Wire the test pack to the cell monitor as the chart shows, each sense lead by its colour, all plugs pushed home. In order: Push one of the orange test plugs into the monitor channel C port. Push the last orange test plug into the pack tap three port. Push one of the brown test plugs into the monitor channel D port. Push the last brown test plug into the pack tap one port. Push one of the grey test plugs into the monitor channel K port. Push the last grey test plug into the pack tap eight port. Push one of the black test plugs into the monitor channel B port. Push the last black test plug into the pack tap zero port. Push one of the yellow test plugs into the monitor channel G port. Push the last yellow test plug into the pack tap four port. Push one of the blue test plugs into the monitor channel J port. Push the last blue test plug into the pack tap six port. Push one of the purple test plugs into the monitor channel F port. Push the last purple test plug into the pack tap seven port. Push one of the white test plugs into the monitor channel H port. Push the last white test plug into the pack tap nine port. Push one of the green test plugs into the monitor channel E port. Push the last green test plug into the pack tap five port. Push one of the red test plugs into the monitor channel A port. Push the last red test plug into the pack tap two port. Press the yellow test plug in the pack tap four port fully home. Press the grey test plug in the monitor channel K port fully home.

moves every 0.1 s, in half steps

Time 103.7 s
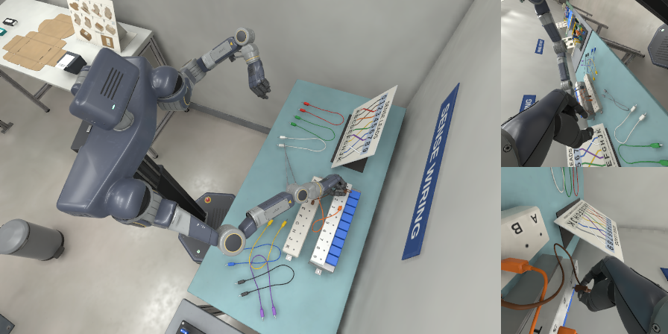C564 R566772345575559470544490589000t513539623i516559625m507545563r490544556l478542551e457727290 L493726443555582484528500596010t515471624i515435626m507456574r490459566l479461560e411720477

R494538482m500500499
R494536482498502504500i508463479
hold
hold
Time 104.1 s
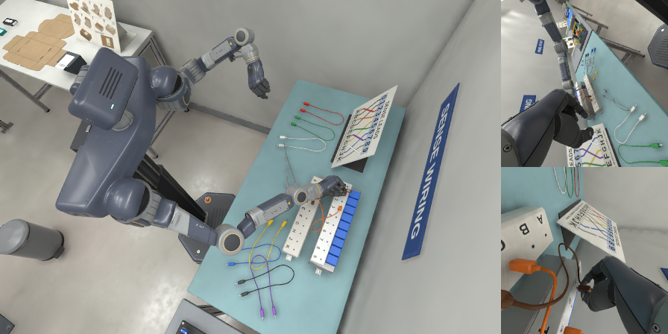C564 R566773345575559471543489590000t508541622i515561626m507545562r490544556l478542551e456728291 L493726443555582484528500596010t515471624i515435626m507456574r490459566l479461560e411720477

hold
hold
R497512490499502502500
R497502497500500500500t512531485
R497500497t510522491i506470486m500500502r499499501l500499501
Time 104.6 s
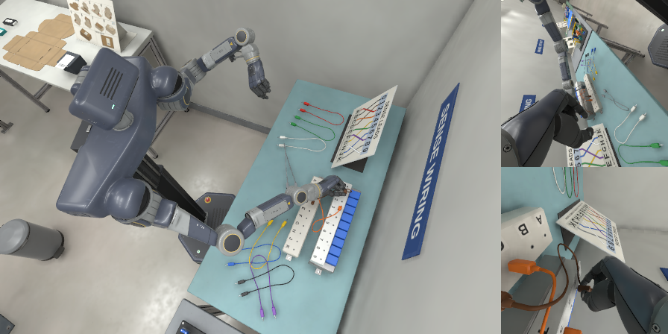C564 R566773345576559472543488590000t508541622i515561626m507545562r490544556l478542551e456729290 L493726443555582484528500596010t515471624i515435626m507456574r490459566l479461560e411720477

Rt508503499i502489496m499499507r499499504l501498505
R495502496t507490502i500503500m500498508r500498505l501497506
Rt507488502i500505500m500499508r500498507l501499506
Rt504489502i499505500m500500505
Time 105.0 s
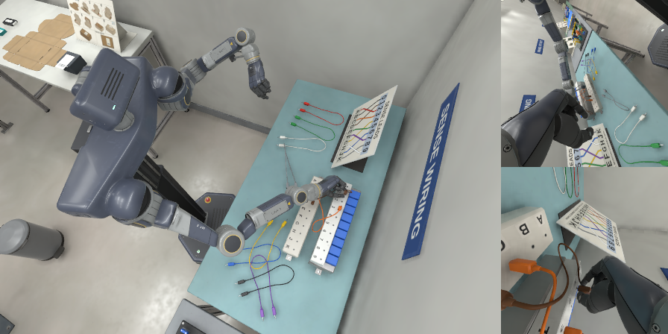C564 R566774345575559471543489590006t515532624i516564626m507543571r490541562l479539557e456729290 L494726443555582484528500596010t515471624i515435626m507456574r490459566l479461560e411720477

Rt501495501r500499503l500500503
Rm500501502r500500502
R498496499t499501500i500499500l500500501
R502486501495500502500
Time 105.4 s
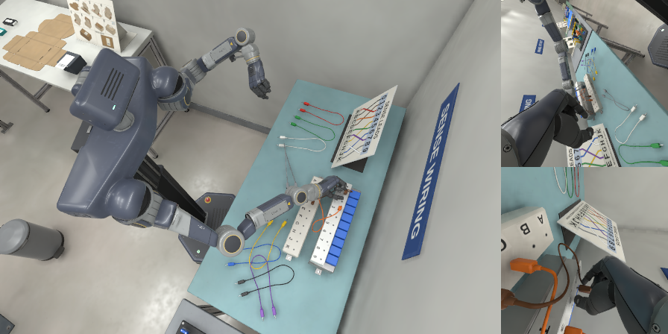C564 R566773345575559471543489590013t516527625i515566626m507544574r490540566l478539560e456729290 L493726443555582484528500596010t515471624i515435626m507456574r490459566l479461560e411720477

R504476502488500504500
R506470502487500505500
R504472500487500505500
R503482499492500503500
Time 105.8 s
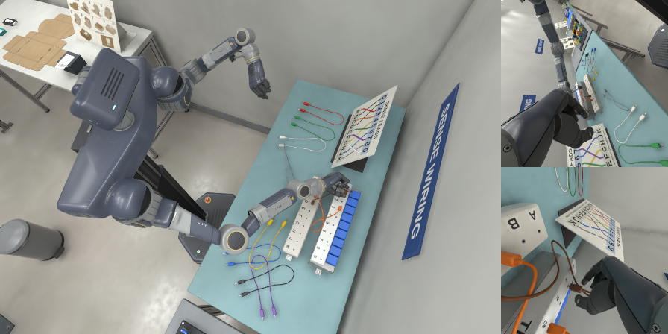C564 R567768346573559466543499590011t515528625i515566626m507544574r490541566l478539560e461722290 L493726443555582484528500596010t515471624i515435626m507456574r490459566l479461560e411720477

hold
R497498497
hold
hold
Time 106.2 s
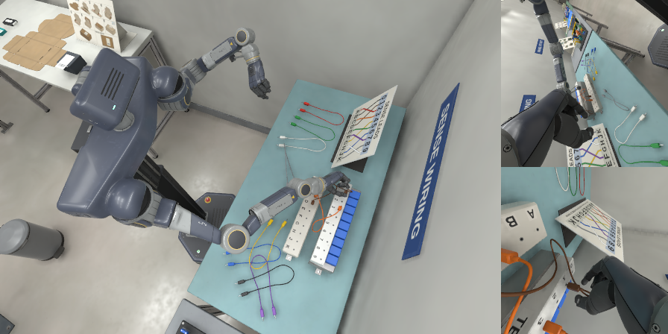C564 R568767346573559465543500590011t515528625i515565626m507544574r490541566l478539560e461721290 L493726443555582484528500596010t515471624i515435626m507456574r490459566l479461560e411720477

hold
R497498497t500506500i500495500
Rt500507500i500494500
Rt500507500i501494500
Rt500507500i501494500
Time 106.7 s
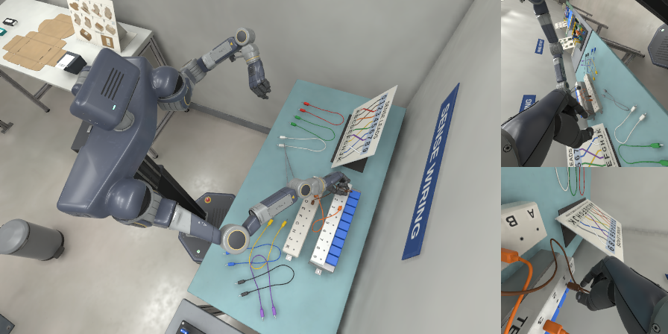C564 R568767345573559465543500590001t515535625i516560626m507544574r490541566l478539560e461721290 L493726443555582484528500596010t515471624i515435626m507456574r490459566l479461560e411720477

Rt500506500i501494500
Rt500503499i500498499
Rt502510496i502490496m500500499r500500499l501500499
Rt502518492i503482492m500500497r500500497l501500497
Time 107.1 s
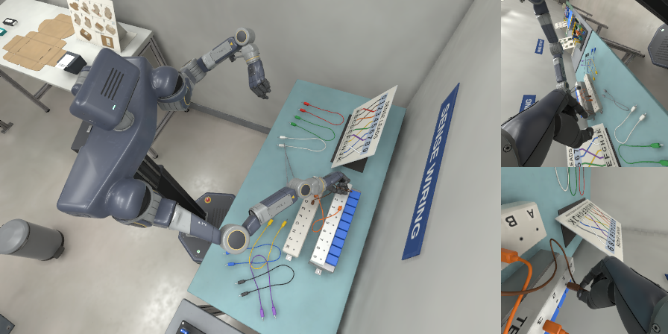C564 R568767345573559465543500590000t515539624i516556625m507544574r490541565l479539559e461721290 L493726443555582484528500596010t515471624i515435626m507456574r490459566l479461560e411720477

Rt503521491i504479491
R497504497t502519493i503481493m500500497r500500497l501500497
R495508496t502515494i503485494m500500497r500500497l501501497
R496512494t502518493i503482493m500500497
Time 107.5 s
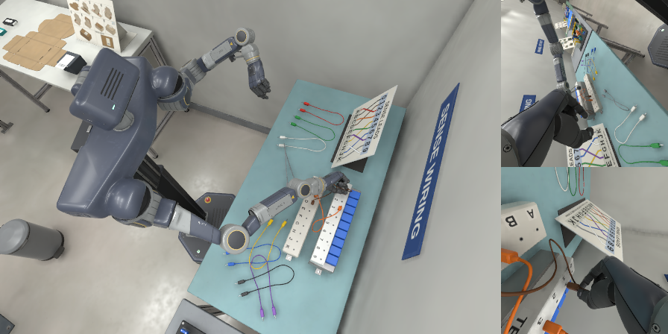C564 R567767346573559466543499590000t515540624i516555625m507544570r490540561l479539555e461721290 L493726443555582484528500596010t515471624i515435626m507456574r490459566l479461560e411720477

R496516494t502521491i504479490m500500497r500500497l500500498
R497520492t503524489i505476488m500500497l500500498
R497522492t504525488i505474487m500500497r500501497l500500498
R497522492t504526488m500500497l500501498
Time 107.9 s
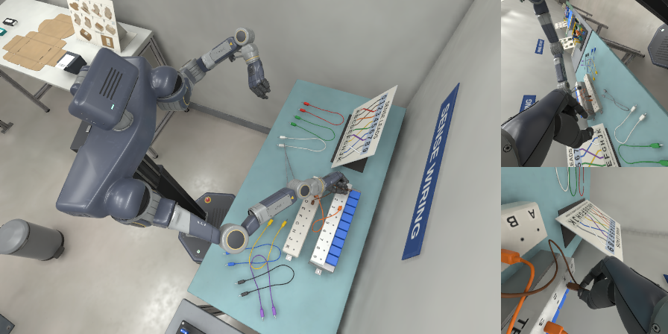C564 R567768346574558466543499590000t514541624i516555625m507544566r490541558l479540553e461722290 L493726443555582484528500596010t515471624i515435626m507456574r490459566l479461560e411720477

R497522490t504527487i505473486m500500497r500501498
R497516492t504528486i506472485r500501499l500501499
R495516491i506471485m500501498r500501499l500501499
R494518489
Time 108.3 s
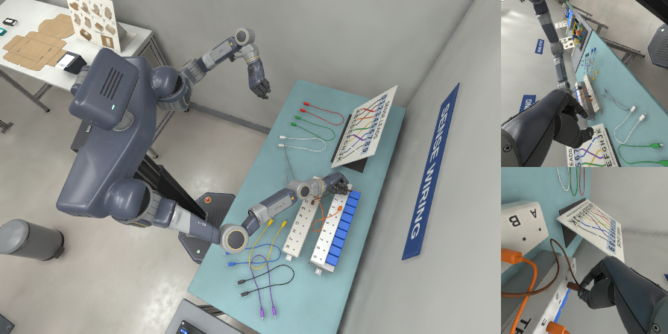C564 R568769345574558466543499590000t514541624i516555625m507545563r490542557l478541551e461722291 L493726443555582484528500596010t515471624i515435626m507456574r490459566l479461560e411720477

hold
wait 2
R496508494499500502500t504525488i505474487m500499501
R496500498500500500500t502510495i502488494m500499504r500500503l500500503
R498498499t501492500i500505499m499499508r500498508l501498507
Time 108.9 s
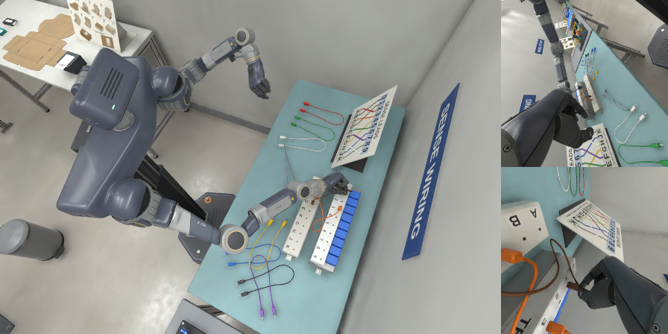C564 R568768345574558466542498591000t515541624i516556625m507545564r490542557l478541552e460722290 L494726443555582484528500596010t515471624i515435626m507456574r490459566l479461560e411720477

Rt501486501i499512500m499499509
Rt500485501i499513501r500500504l500499502
Rt500490501i499510501m500499503r500500502l500500502
Rt500497500i500502500m500500502r500500502
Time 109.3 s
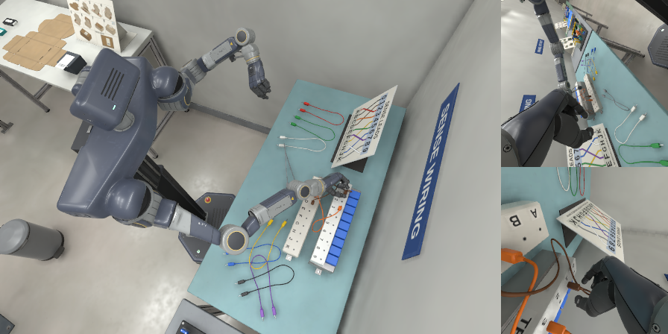C564 R567769345574558466543499590015t515526624i515569625m506543573r490541564l478539557e460722290 L493726443555582484528500596010t515471624i515435626m507456574r490459566l479461560e411720477

Ri500499500m500500501
R492488499t500501500l500500501 L497500497501502498500t500503500i500497500
R485472500e502490486 L497498497503506493500
R469452496e498484467 L495498496509512484500
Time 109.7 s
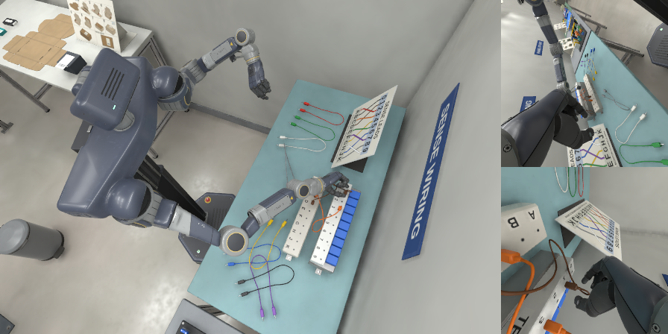C564 R567767345574558466543499591015t515526624i515568625m506543574r490540566l479539559e460722288 L494726443556581484529499596012t514472624i515434626m507456574r490459566l479461560e410720477

R450434490501496503500e492482447 L493498495512516477500
R438428477502494505500e485478431 L495502491513518473500
R432432461501490507500 L496504488515520474500
R428442449501488509500 L497506486515520474500
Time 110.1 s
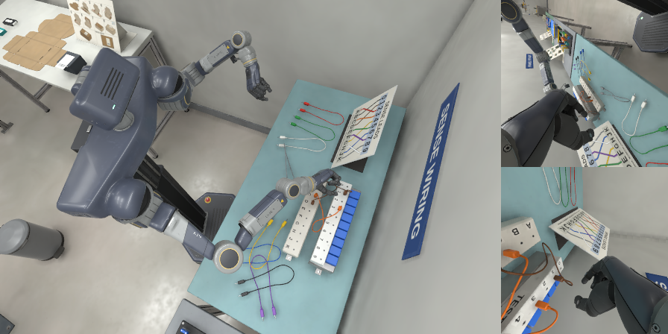C564 R554752341574560470538499592014t515526624i515568625m506543574r490540566l478539559e456717273 L493726441569570483540483590014t514474624i515433626m507456574r490459566l479461560e408723475

R428452443501490509500 L499510487515520474500
R428460438501490507500 L500514485515520474500
R428466434500490506500 L501514483517520475500
R427468429500490506500e439456421 L499516480517520475500
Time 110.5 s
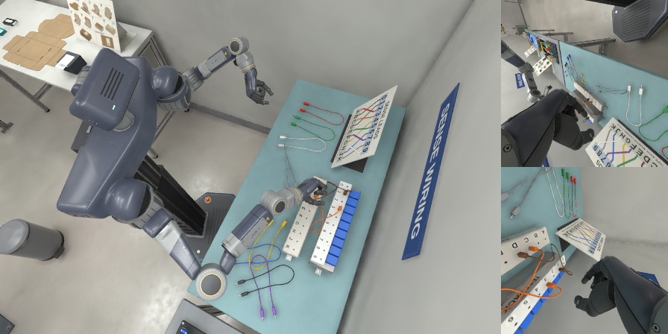C564 R539743329573564476531500595014t515526624i515568625m506543574r490540566l478539559e445711256 L494728438579558479548464580014t514474624i515433626m507456574r490459566l479461560e406728472

R428472427501492509500 L499518480517522475500
R429476425501492509500 L502520479517522475500
R431478426501490507500 L502522479518520477500
R431478426501490507500 L503522477518520477500
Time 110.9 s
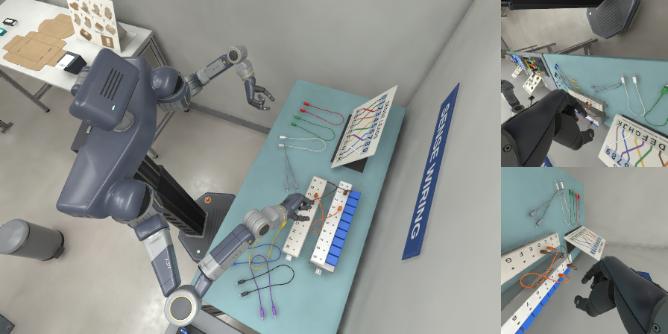C564 R523737313571568482524501597014t515526624i515568625m506543574r490540566l478539559e429701241 L495733433585545472551445566014t514474624i515433626m507456574r490459566l479461560e404733468

R432480424501492507500 L503522477518522477500
R432480424501492507500 L505524478518522477500
R432482423501492507500 L505526476518522477500
R432482423500492506500e402496486 L505526476518522477500
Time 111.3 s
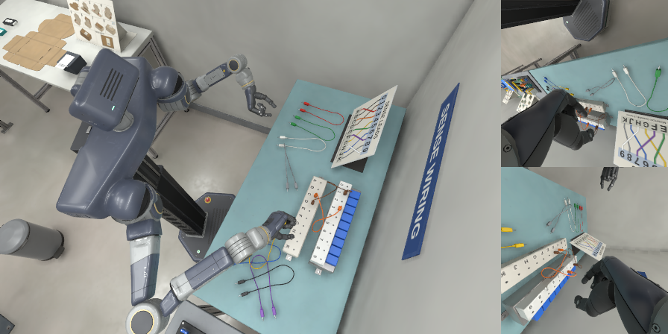C564 R510734299569571486519501598014t515526624i515568625m506543574r490540566l478539559e407696234 L497737429586535464550430551014t514474624i515433626m507456574r490459566l479461560e402737464

R432482423501490507500e405508495 L504526476518522477500
R432482423501490507500e410518504 L505526476520522478500
R434484423502490505500e418518510 L505528476519522480500
R434484423501490507500 L506528474519522480500
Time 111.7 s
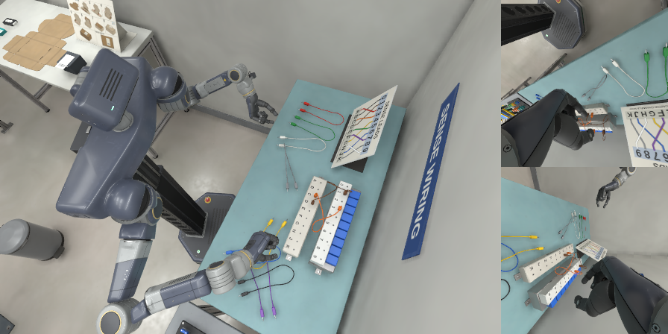C564 R493730281566574492511501599014t515526624i515568625m506543574r490540566l478539559e387699234 L498743422584525452542414529014t514474624i515433626m507456574r490459566l479461560e400741459

R434484423501490509500 L508528475519522480500
R432484423501488509500e447500513 L507528477519522480500
R433484421503486510500e461492510 L507528477519522480500
R446486432502484512500e477488504 L506528474519524480500
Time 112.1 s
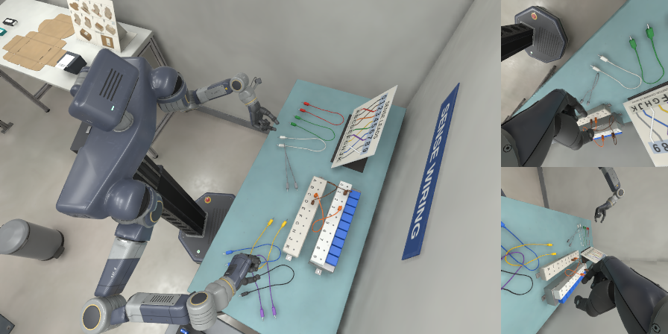C564 R478727265562578499502500600014t515526624i515568625m506543574r490540566l478539559e375699237 L500749416579520442531405510014t514474624i515433626m507456574r490459566l479461560e399744456

R463490453500484511500e497482497 L508528475519524480500
R482492475501490509500 L509528478519522480500
R493496491500496504500 L507528477519522480500
R498498499 L507528477519524480500
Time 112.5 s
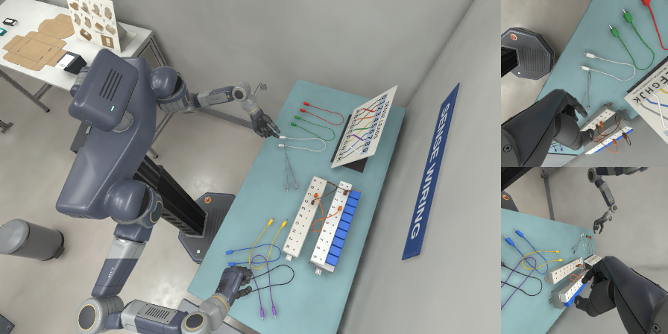C564 R473726258557582504494500600014t515526624i515568625m506543574r490540566l478539559e375697237 L502756410570517431516402492014t514474624i515433626m507456574r490459566l479461560e398745454

L507526477519524480500
L507526477519524480500
L507526477518524482500e507502499
L507524477518524482500e508502501
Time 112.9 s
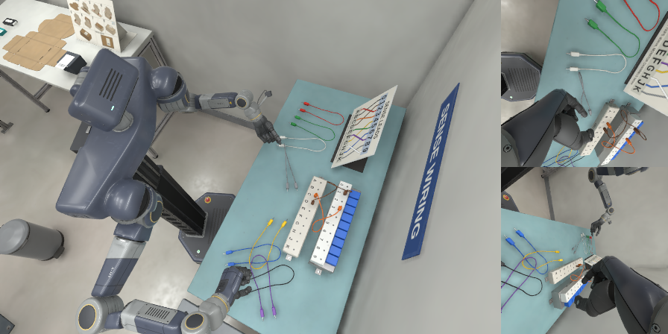C564 R473726258557582504494500600014t515526624i515568625m506543574r490540566l478539559e375697237 L504762404559518421498403476014t514474624i515433626m507456574r490459566l479461560e399745454

L508524475519524480500e512486522
L509524478519524480500e517478533
L508524480518524482500e519484523
L506522479518524482500
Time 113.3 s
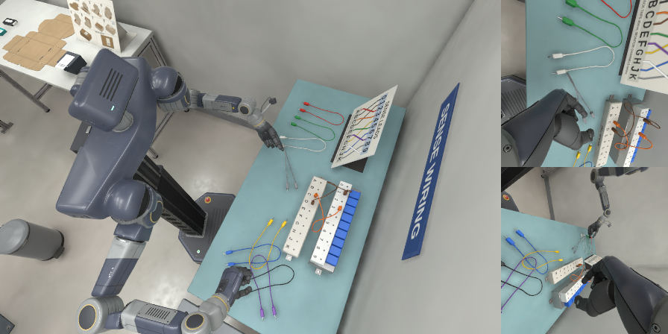C564 R473726258557582504494500600014t515526624i515568625m506543574r490540566l478539559e375697237 L505767399548521415480408466014t514474624i515433626m507456574r490459566l479461560e402742459

L506522479519524480500
L508522480519524480500
L508522480519524480500
L506522479518524482500
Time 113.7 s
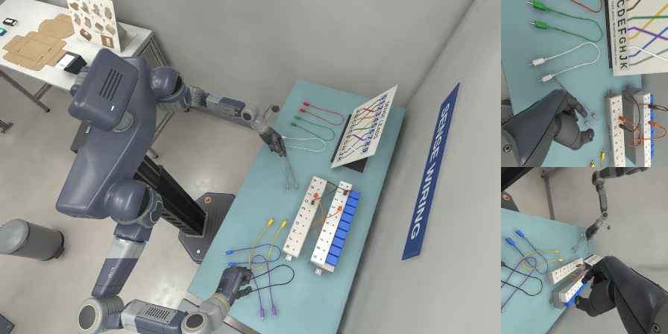C564 R473726258557582504494500600014t515526624i515568625m506543574r490540566l478539559e375697237 L507773393533528410457419459014t514474624i515433626m507456574r490459566l479461560e407741460

L506520481518524482500
L506518481519524480500
L506518481519524480500
L506518481518524482500
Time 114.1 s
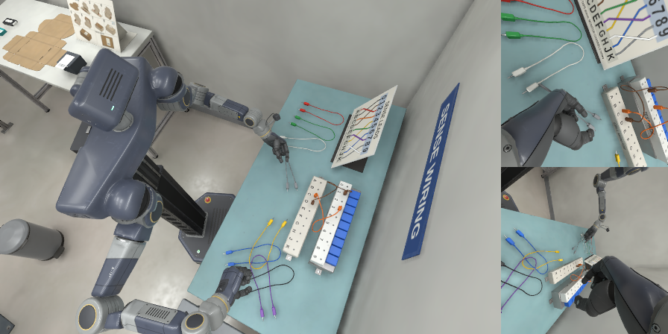C564 R473726258557582504494500600014t515526624i515568625m506543574r490540566l478539559e375697237 L508777388521537410438433458014t514474624i515433626m507456574r490459566l479461560e412739462

L505518483518524482500
L503512486513518484500
L502504494506508492500
L499500502
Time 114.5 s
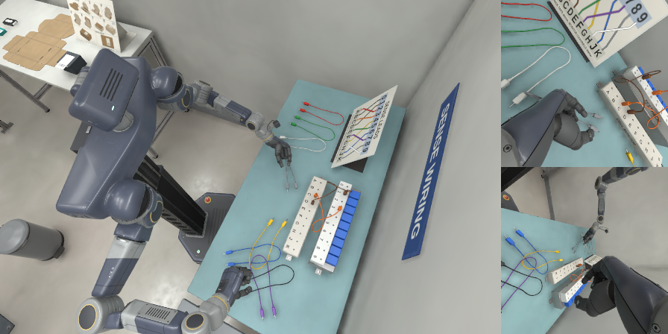C564 R473726258557582504494500600014t515526624i515568625m506543574r490540566l478539559e375697237 L509781385513544411426444462014t514474624i515433626m507456574r490459566l479461560e416738463

hold
hold
hold
hold
R498500504 L499500502
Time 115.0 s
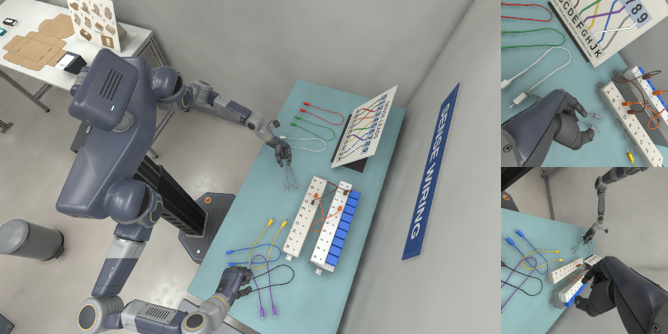C564 R473726258557582504494500600014t515526624i515568625m506543574r490540566l478539559e375697237 L509780385514544411426444461014t514474624i515433626m507456574r490459566l479461560e416738463

R498500504 L498500504
hold
hold
hold
L500506494507510492500e510502497
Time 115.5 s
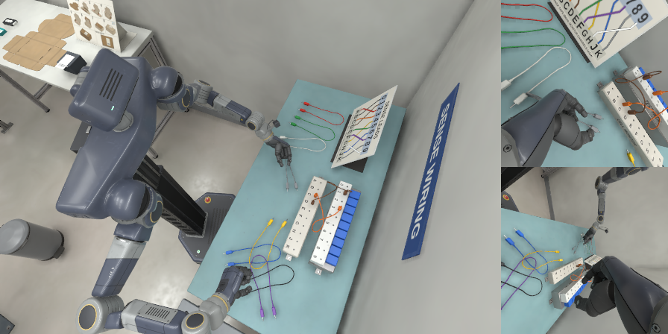C564 R473726259557582504494500600014t515526624i515568625m506543574r490540566l478539559e375697237 L509781386514544411426444461014t514474624i515433626m507456574r490459566l479461560e416738463

L504512484516522483500
L505514483519526480500
L503514486519524480500
L503514486517524479500
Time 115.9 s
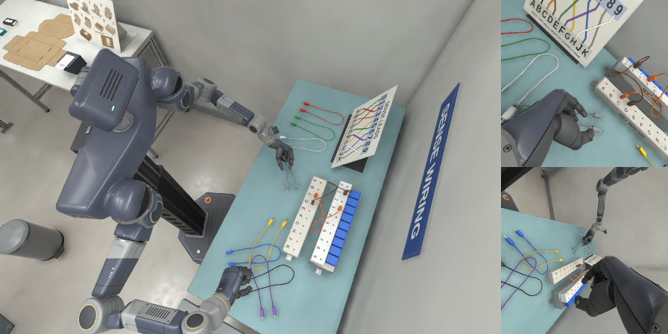C564 R474726259557582504494500600014t515526624i515568625m506543574r490540566l478539559e375697237 L510784382505554416414460469014t514474624i515433626m507456574r490459566l479461560e422736464

L503514486517524479500
L502512486517524479500
L501510487517524481500
L500510489517526481500
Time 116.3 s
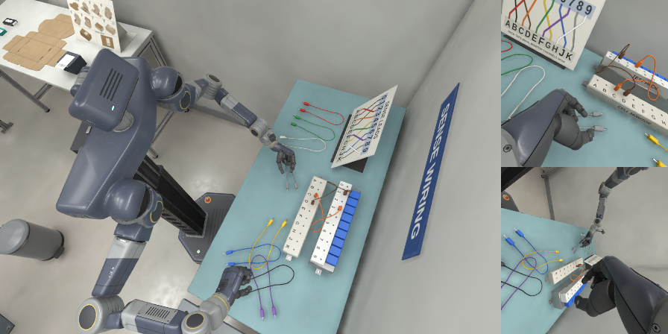C564 R473726259557582504494500600014t515526624i515568625m506543574r490540566l478539559e375697237 L511787379499564423404477482014t514474624i515433626m507456574r490459566l479461560e429732466

L501510492517524479500
L501508492517524479500
L499508491515524478500
L499506493514520482500
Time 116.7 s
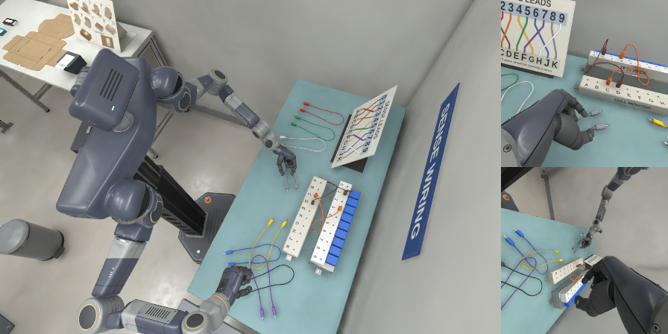C564 R473726259557582504494500600014t515526624i515568625m506543574r490540566l478539559e375697237 L511790378497574432400495499014t514474624i515433626m507456574r490459566l479461560e435728467

L497504497509514489500
L498500499
L497500501501502498500
hold
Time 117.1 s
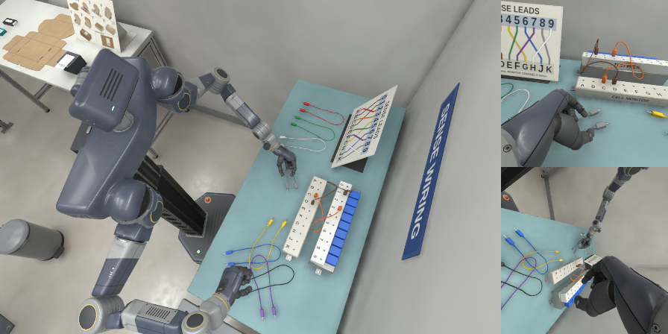C564 R473726259557582504494500600014t515526624i515568625m506543574r490540566l478539559e375697237 L511791377496577436400500506014t514474624i515433626m507456574r490459566l479461560e438726467

hold
L498500488t501496500i500504500
L498504473t501494499i501506499l500500499
L495512465t500497500i500503500l500499500
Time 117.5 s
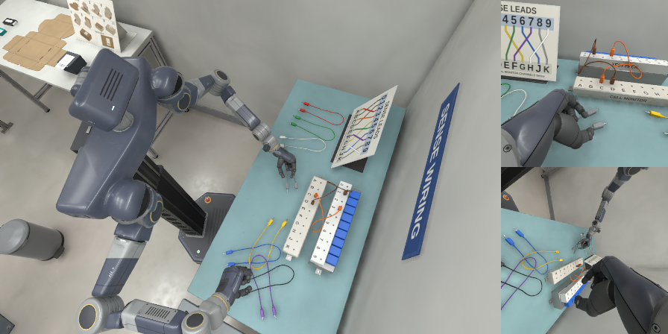C564 R473726259557582504494500600014t515526624i515568625m506543574r490540566l478539559e375697237 L511791374496577436400500506009t515470624i515436625m507456574r490459566l479461559e437729465

L495518465500498500500t501494499i501507498l500500499
L497528475t500501500i500499500l501500500
L496536488t500502501
L499530497i499496501
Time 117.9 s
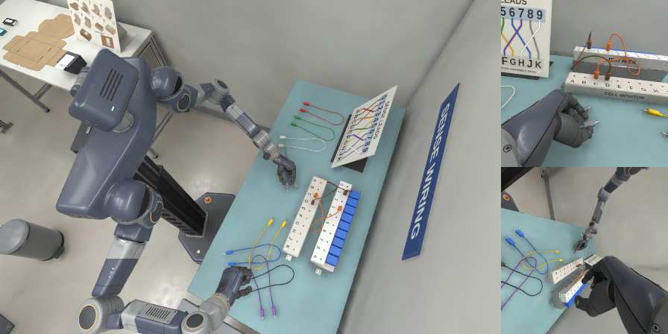C564 R473726258557582504494500600014t515526624i515568625m506543574r490540566l478539559e375697237 L510797368496577436400500505007t515469624i516438625m507456574r490459566l479461559e436736459

L499518502
L499508502
hold
hold
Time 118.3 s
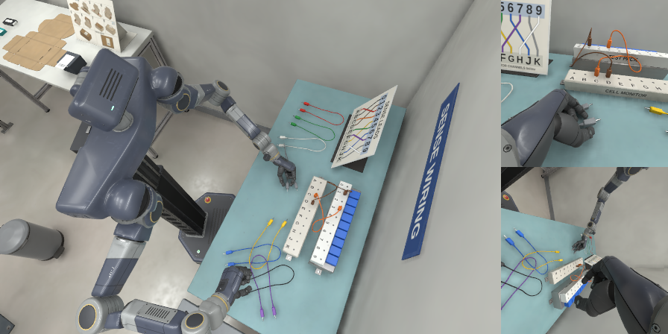C564 R473726259557582504494500600014t515526624i515568625m506543574r490540566l478539559e375697237 L511799368497576435400500505009t516470625i515436625m507456574r490459566l479461559e436736458

L497504501t498494499i500504500
hold
Lt498494500i500505500
Lt499496500i501505500
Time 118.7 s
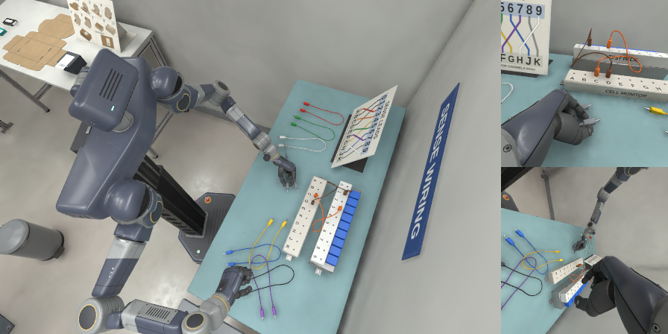C564 R473726259557582504494500600014t515526624i515568625m506543574r490540566l478539559e375697237 L511799368497576435400500505003t516465625i515439626m507456574r490459566l479461559e436736458

Lt499501500
Lt499493497i501509497
Lt500484494i502516493m500500497r500500497l500500498
Lt501477491i503521490
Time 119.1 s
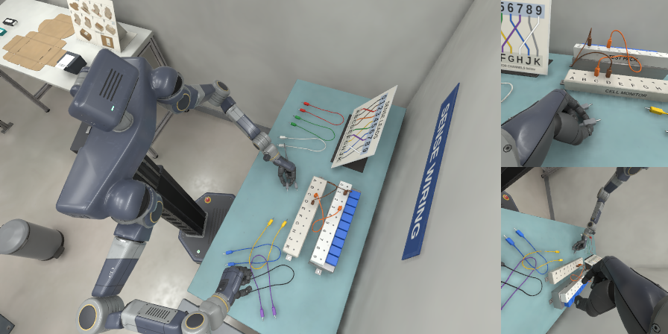C564 R473726259557582504494500600014t515526624i515568625m506543574r490540566l478539559e375697237 L511800368497576436400500505001t516465624i516442625m507456572r490459564l479461558e436736458

Li504520491m500500497r500500497l501500497
Lm500500497r500500497
Lm500500497l501499498
Li500521491m500500497r500500497l500500498
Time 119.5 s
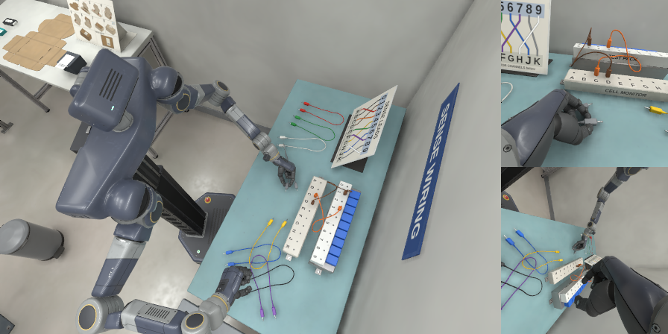C564 R473726259557582504494500600014t515526624i515568625m506543574r490540566l478539559e375697237 L510800368497576435400500505000t516464624i521442625m507456568r490459561l479460555e436736458

hold
Lm500500497r500499497l500500498
hold
Lm500500497r500499498l500499498
L500494500506506500500
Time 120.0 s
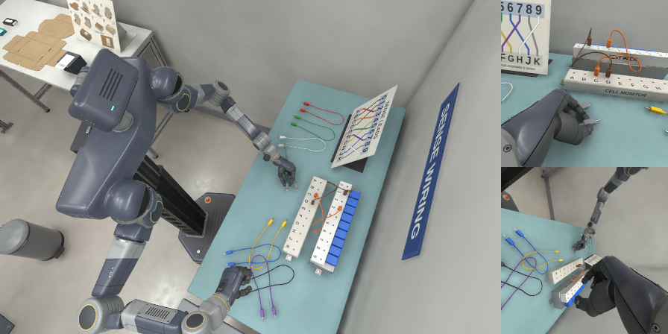C564 R473726259557582504494500600014t515526624i515568625m506543574r490540566l478539559e375697237 L510800368497576436400500505000t516464624i516442625m507456565r490459558l479460553e436736458

L499484497513514501500m500499498r500499498l500499499
L502470490519520501500t501482494i503518493l500499499
L502464484523524501500t501489497i502511496r500499499l500499499
L502464475525526502500t501491497i501509497l500499499e575442492
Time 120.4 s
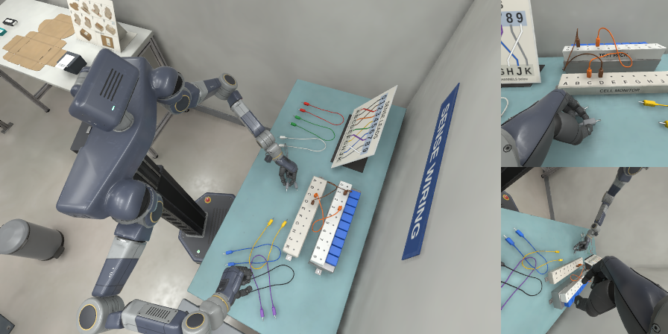C564 R474726259557582504494500600014t515526624i515568625m506543574r490540566l478539559e375697237 L511795366488584448402498519001t515464624i516442625m507455563r490458556l478459551e448727460

L500466468526526500500t502489496i502510496e573446480
L499468461525526497500t501490497i501509497
L499470456526526495500
L498472452526526495500
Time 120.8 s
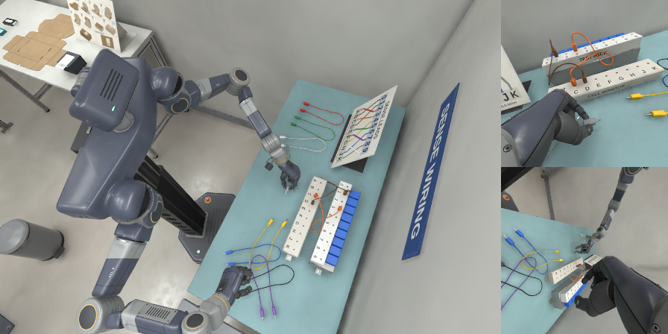C564 R473726259557582504494500600014t515526624i515568625m506543574r490540566l478539559e375697237 L511788359481593468407494537002t516464624i516441625m507455563r490457556l478458551e463716453

L498472447525526493500
L498474443525524491500
L496476440525524491500
L496478436524526488500
